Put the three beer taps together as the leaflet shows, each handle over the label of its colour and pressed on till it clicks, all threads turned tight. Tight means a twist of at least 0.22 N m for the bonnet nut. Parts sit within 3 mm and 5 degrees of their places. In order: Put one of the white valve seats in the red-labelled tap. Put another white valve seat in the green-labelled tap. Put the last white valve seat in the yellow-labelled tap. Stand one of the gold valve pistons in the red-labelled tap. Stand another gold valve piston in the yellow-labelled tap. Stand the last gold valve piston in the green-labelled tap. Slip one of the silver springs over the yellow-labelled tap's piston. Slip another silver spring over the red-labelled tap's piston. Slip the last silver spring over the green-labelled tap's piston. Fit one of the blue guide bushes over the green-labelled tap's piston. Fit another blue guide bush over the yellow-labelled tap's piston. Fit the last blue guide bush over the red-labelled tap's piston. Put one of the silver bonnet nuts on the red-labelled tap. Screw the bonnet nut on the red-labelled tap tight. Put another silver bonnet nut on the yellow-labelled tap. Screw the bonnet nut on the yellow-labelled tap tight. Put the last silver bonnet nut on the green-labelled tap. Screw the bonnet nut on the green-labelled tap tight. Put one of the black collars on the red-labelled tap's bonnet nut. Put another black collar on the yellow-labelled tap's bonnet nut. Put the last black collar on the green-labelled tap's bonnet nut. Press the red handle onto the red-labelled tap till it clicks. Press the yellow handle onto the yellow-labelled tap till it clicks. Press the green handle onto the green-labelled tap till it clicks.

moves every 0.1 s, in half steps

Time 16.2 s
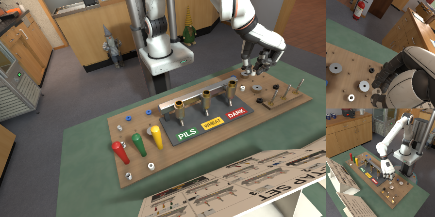C544 R577593388502600500600498509011t522549677i534581678m509581678r486559584l469558576e497493465

R419450448
R422450449
R424456451
R434472459
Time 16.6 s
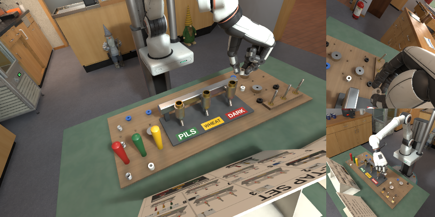C544 R561583377502600500600498509011t522549677i534581678m509581678r486559584l469558576e492494462

R448488466
R470504482
R486510493
R496508501
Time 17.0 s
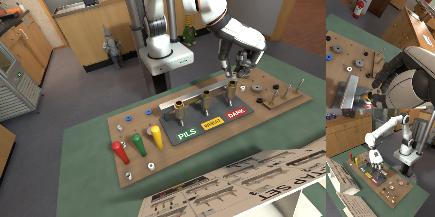C544 R553583372501600500600499509011t522549677i534581678m509581678r486559584l469558576e491495459

hold
hold
hold
R498502500498500498500
